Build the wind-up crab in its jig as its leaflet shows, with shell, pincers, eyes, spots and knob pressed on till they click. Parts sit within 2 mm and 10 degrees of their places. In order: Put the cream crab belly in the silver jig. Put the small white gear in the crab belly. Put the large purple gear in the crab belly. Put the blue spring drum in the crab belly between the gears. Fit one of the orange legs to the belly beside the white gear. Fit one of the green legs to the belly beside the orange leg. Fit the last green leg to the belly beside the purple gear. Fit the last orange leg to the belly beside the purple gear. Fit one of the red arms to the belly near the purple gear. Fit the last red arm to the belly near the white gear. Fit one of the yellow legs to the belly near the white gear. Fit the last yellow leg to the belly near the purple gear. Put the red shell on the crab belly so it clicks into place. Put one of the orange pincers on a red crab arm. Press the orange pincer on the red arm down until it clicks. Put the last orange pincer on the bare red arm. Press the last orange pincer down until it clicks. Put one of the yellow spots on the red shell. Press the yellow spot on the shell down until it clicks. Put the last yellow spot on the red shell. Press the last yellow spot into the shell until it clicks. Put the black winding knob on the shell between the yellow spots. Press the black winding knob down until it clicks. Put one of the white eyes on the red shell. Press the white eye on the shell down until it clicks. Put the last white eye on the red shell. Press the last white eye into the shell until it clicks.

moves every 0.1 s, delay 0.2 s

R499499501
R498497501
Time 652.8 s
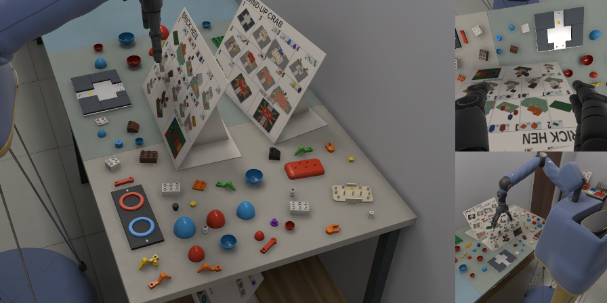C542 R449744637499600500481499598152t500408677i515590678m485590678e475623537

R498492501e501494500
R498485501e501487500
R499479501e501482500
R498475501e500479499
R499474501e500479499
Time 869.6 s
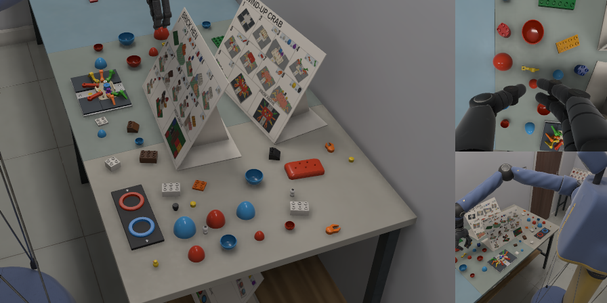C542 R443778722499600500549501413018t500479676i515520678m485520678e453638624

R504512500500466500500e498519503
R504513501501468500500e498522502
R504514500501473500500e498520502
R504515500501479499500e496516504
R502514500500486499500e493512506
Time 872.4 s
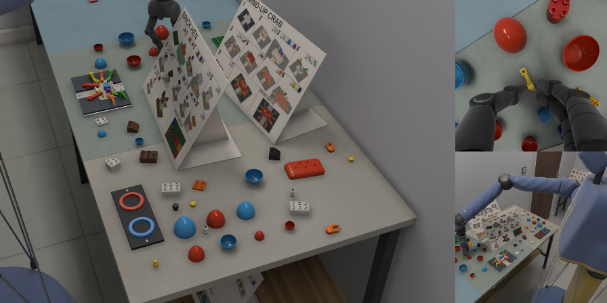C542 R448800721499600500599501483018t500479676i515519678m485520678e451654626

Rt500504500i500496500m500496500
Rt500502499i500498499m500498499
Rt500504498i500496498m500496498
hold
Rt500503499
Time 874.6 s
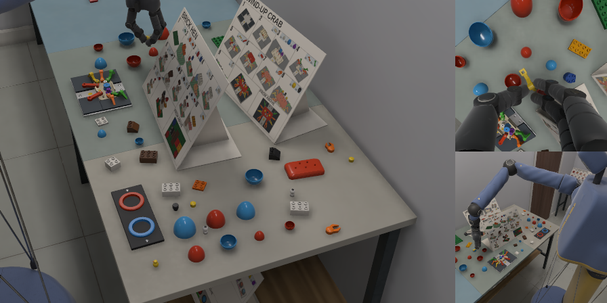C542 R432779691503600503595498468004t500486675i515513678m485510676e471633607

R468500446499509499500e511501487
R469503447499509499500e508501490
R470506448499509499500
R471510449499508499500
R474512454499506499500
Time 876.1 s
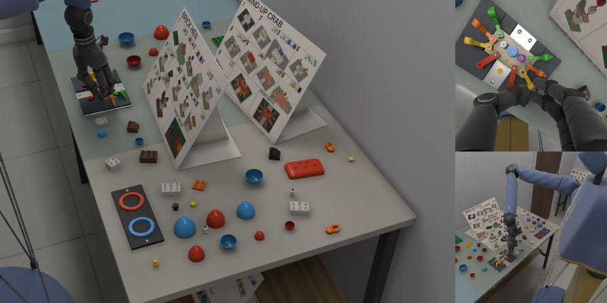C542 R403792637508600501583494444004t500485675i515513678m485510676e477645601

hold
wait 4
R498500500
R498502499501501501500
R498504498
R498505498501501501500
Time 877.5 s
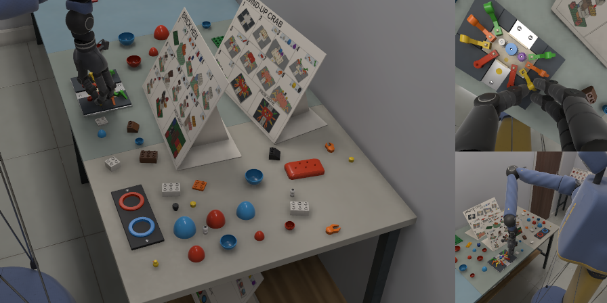C542 R403796637506600502582496443004t500485676i515513678m485510676e478648599

hold
hold
Rt500501499i500498499
Rt500499500i500499500
Rt500498500i500502500m500502500
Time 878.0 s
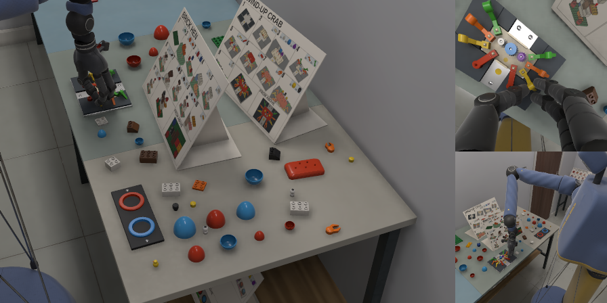C542 R403796637506600502582496443004t500486676i515513678m485510676e478648599

Rt500497500i500503500m500503500
Ri500503500m500503500
Rm500503500
Ri500502500m500504501
R499497500m500504501
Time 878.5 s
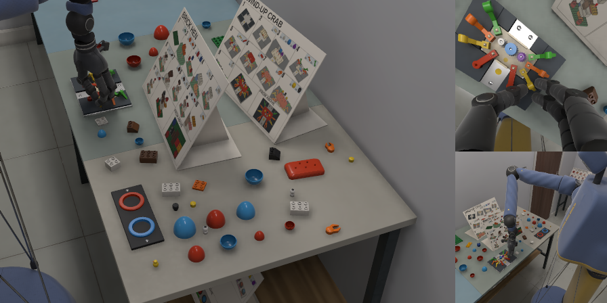C542 R403796637506600502582496443010t500482676i515516678m485513676e478648599

R499494500t500499501m500503501
R498491500m500502501
R498490500
R498490500
R499492500
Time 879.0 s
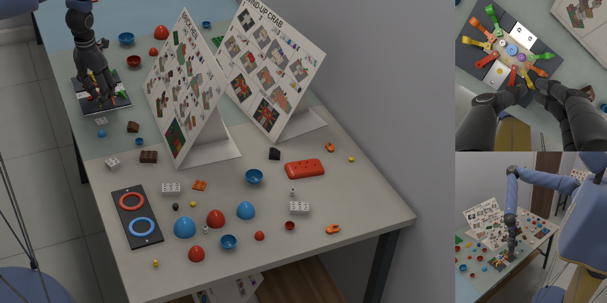C542 R403794637507600502582496443014t500481677i515518678m485517678e478647599

R499494500
hold
R499498500
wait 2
R498497500t500496500i500504500m500504500
R499495499t500488500i500512500m500513500
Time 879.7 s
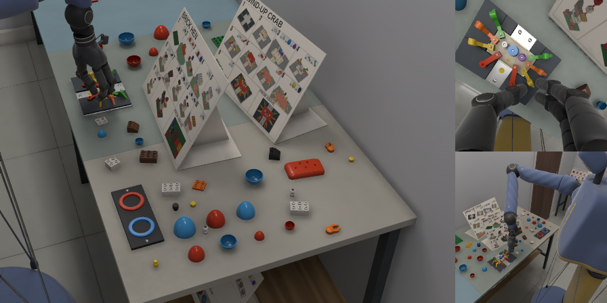C542 R403791637506600502582496443014t500481677i515518678m485517678e479644598

R501492498t500480500i500520500m500520500
R503488496t500475500i500525500m500525500
R508483491500501500500t500481500i500520500m500520500
R514479485e515481476
R523477476500502500500e520478465
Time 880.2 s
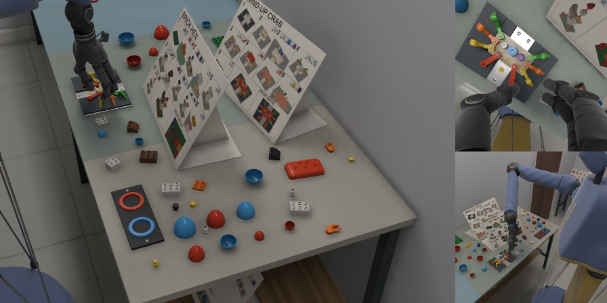C542 R404787636506600502582496443061t500457677i515540678m485540678e481640595

R530477468500503500500e526479452
R535478461500504500500e529482442
R538479456499506501500e528484434
R539483453499507501500e526487428
R538487453499507500500
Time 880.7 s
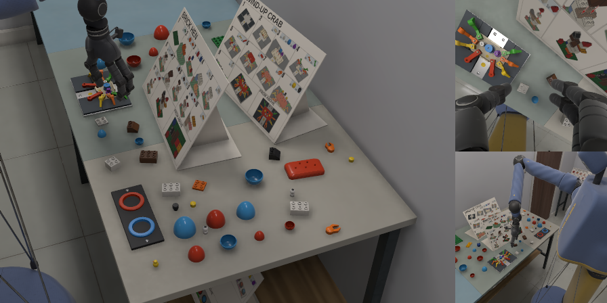C542 R418776621506600503579497439075t500451677i515548678m485548678e491630575

R537490454499508500500
R535492455499508501500e514498422
R535494456499507501500e509499422
R535495457499507500500e506502421
R534496458500508500500e501505420
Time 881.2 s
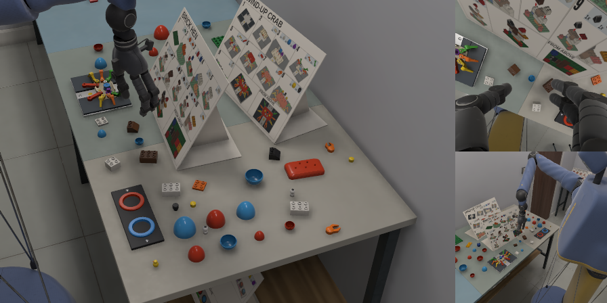C542 R442769593504600502568498427075t500451677i515548678m485548678e504625523

R535497458500508500500e496508419
R535498458499507500500e492511420
R536498459499507500500e487514423
R538499461500508500500e482515426
R542501462500508500500e479517430
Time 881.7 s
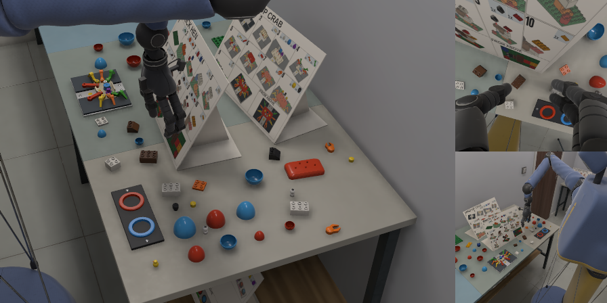C542 R461768571503600502559500419075t500451677i515548678m485548678e502629487

R547502464499508500500
R550504469498508500500e482526452
R551506479498508500500e489521472
R553508487499508500500e495509489
R557510497499508499500e503499506
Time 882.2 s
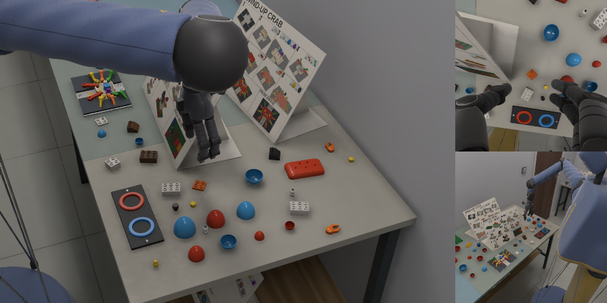C542 R489770549501600501544501410075t500451677i515548678m485548678e491641450

R560511505499508499500
R560512514499508500500
R559514520500508500500
R557515525501508499500e518498547
R553516527501507498500e517500549
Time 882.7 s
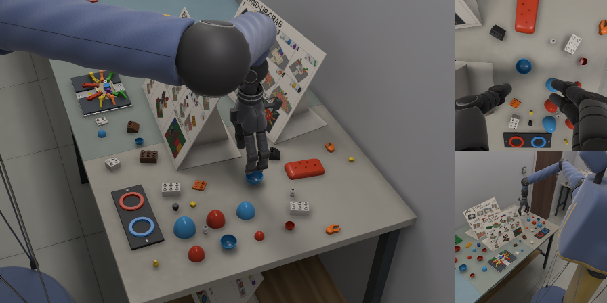C542 R518776550499600500531500405075t500451677i515548678m485548678e494640457

R547516528500505498500e515503548
R541516526501503499500
R532515522501502499500e509519533
R523514517e506527522
R514512511e504524515
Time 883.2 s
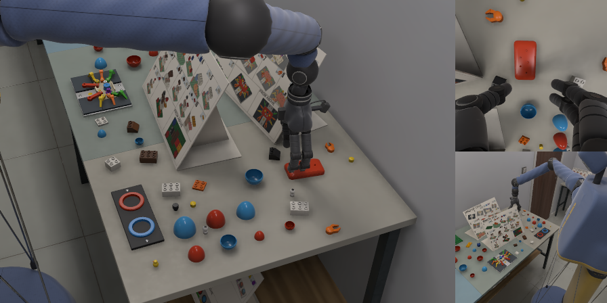C542 R547786563498600500520500402075t500451677i515548678m485548678e503641482

R507509507e503515511
R501505504
R499502502
hold
hold
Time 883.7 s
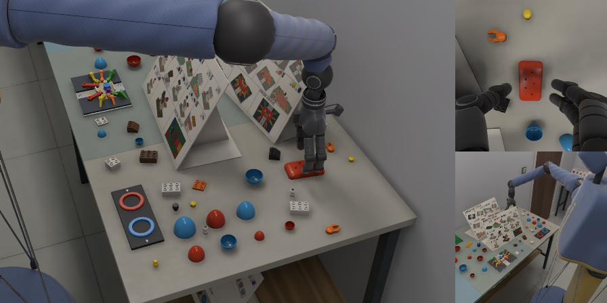C542 R556793568499600500520500402075t500451677i515548678m485548678e505649490

hold
R499501500
R499504500
R499506500500499500500
R499508500500498500500
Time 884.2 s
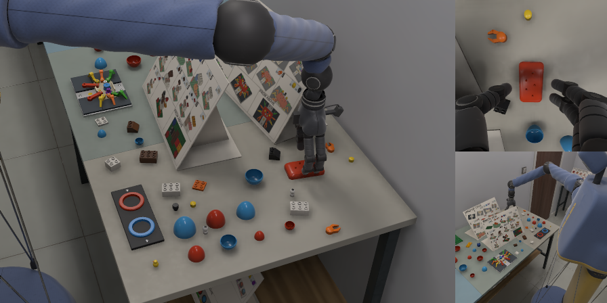C542 R556795568499600500520501402075t500451677i515548678m485548678e505650490

R499509500500498499500
R499509500
R498508500500499500500
R498507500
R499505500
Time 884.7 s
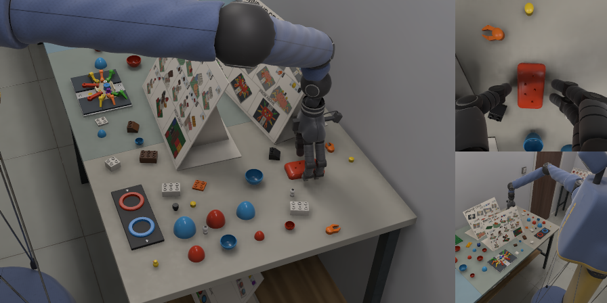C542 R556800568500600500522500402075t500451677i515548678m485548678e505652492

R499503500
hold
hold
hold
R498500499t500508499i500492500m500492500
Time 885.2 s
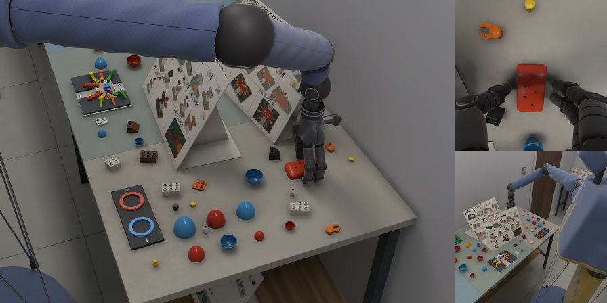C542 R556802568500600500523500403075t500451677i515548678m485548678e505654493

R498499499t500512500i500488500m500488500
Rt500512500i500488500m500488500
Rt500512500i500488500m500488500
Rt500505500i500488500m500488500
Rt500504499i500498500m500498500
Rt500509497i500496498m500495498
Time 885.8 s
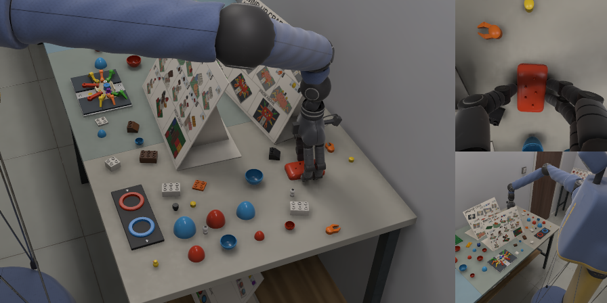C542 R556802568500600500523500403052t500463677i515537678m485538678e505653493

Rt500514496i500494498m500493498
Ri500493498m500492498
R498498499t500513497i500491498m500490498
R498495499
R497489499
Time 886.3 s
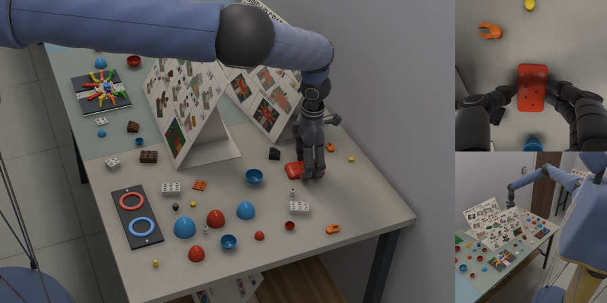C542 R556802568500600500523500403051t500464676i515537678m485538678e505653493

R495482499
R490474496500499500500e498499485
R484467493500498500500e496498476
R475463487500496500500e493491470
R465462484500494500500
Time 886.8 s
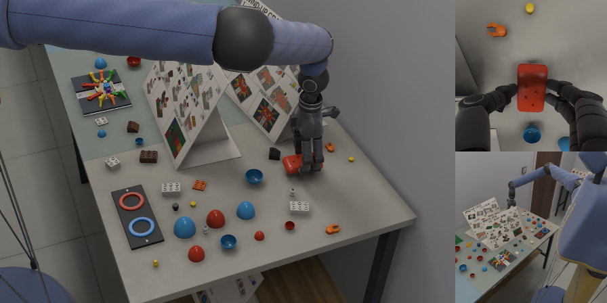C542 R553793567500600500524500403051t500464676i515537678m485538678e504651487

R456464482500491501500
R449468480500488501500
R445473479500486501500
R442477480500485501500
R439480482501484501500e483500464
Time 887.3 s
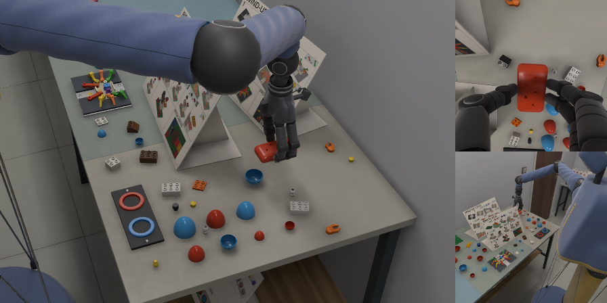C542 R528773556501600502542501409051t500464676i515537678m485538678e496646460

R438483485501484501500e484501466
R437486490502484501500e485504472
R436489496502483501500
R436492504501483502500
R437495513500483502500
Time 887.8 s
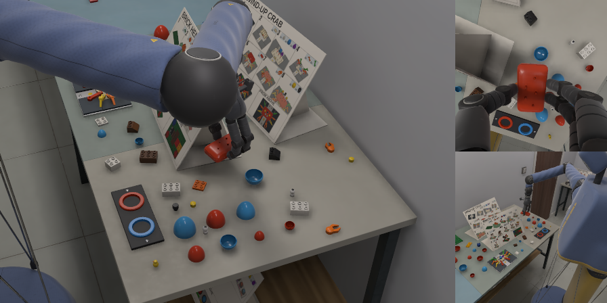C542 R497765550501600505565503424051t500464676i515537678m485538678e488647444

R441498523499483502500
R445501531499484501500e523489547
R451503537499485501500
R458504539498485501500
R462505539498485501500e521494567
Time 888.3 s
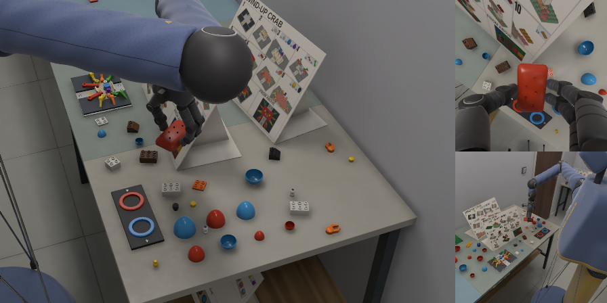C542 R466764561499600505586503448051t500464676i515537678m485538678e494645457

R468504540499487500500e515495568
R470504541499487500500e512497567
R470505543499486500500e508499569
R470506545500486500500e503501570
R471506548500486500500
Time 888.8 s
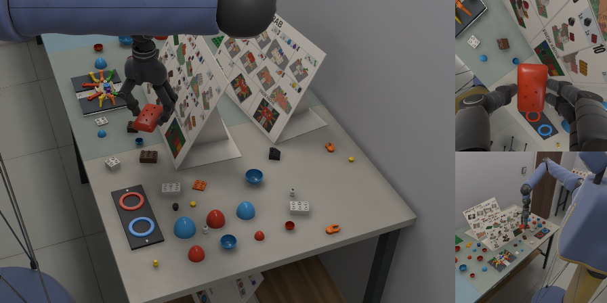C542 R447767583498600500596502473051t500464676i515537678m485538678e505641498

R470505551500485500500
R469507553500484500500e490506571
R467508555500484500500e486506571
R467509555501484500500e484508564
R467510555501484500500e480511562
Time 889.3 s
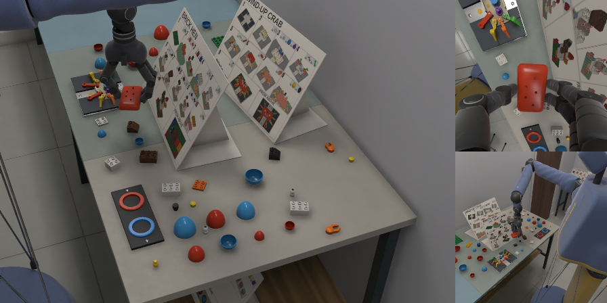C542 R431772612499600498600501502051t500464676i515537678m485538678e504642542

R467512553501486500500e478511558
R468514551501488500500e475512555
R470516548501490500500
R473519542501492500500
R479518534501495500500
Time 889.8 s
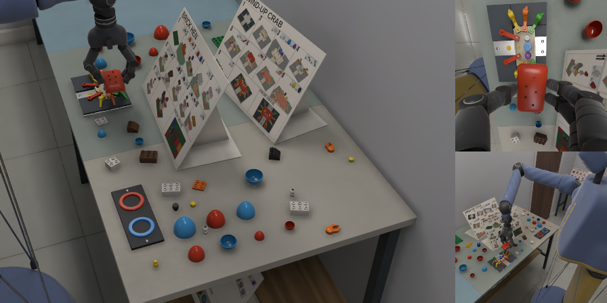C542 R413780642499600498596502529051t500464676i515537678m485538678e491646579

R484518525
R489516516501499500500
R493513509
R496508505
R498504502
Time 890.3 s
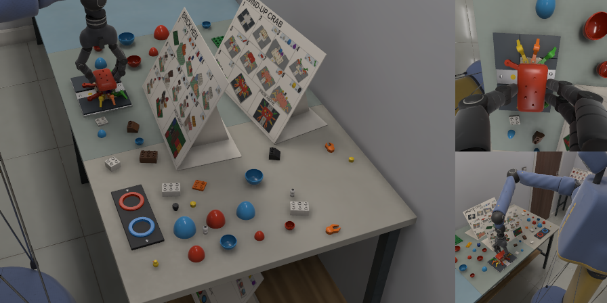C542 R404790657499600498593502536051t500464676i515537678m485538678e480655597

R499501500501500500500
hold
R499499500
hold
hold
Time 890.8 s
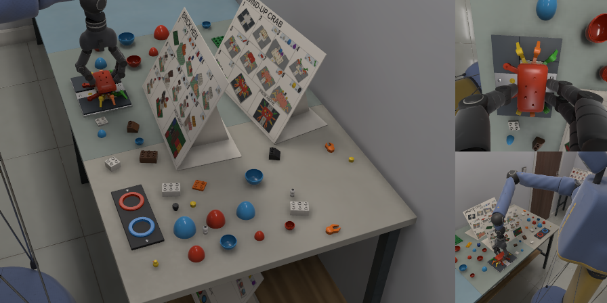C542 R404792658499600499593502536051t500464676i515537678m485538678e479657598

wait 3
R498500500
R498502500501500500500
R498504499502500499500
R499505499
R498505499
R498505500501500500500
